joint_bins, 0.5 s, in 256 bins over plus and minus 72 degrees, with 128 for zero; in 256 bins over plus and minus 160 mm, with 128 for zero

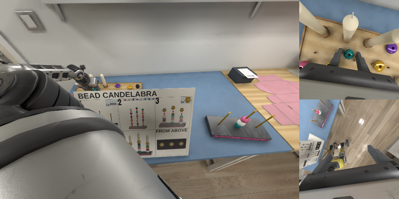R joints -9 137 38 86 -42 110 -154, 346 -312 523, 0 0 -100, 0 -100 0, 110. L joints 101 113 -130 85 -106 36 30, 228 692 30, 29 31 -91, 71 -70 -1, 42. Torso joints 464. Base. Head 44 48. Camera 97 55 516, 48 47 -74, 70 -72 0

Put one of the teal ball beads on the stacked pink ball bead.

128 128 128 128 128 128 128 255 125 131 138 133 128 135 126 47 128 128 128 128 128 128
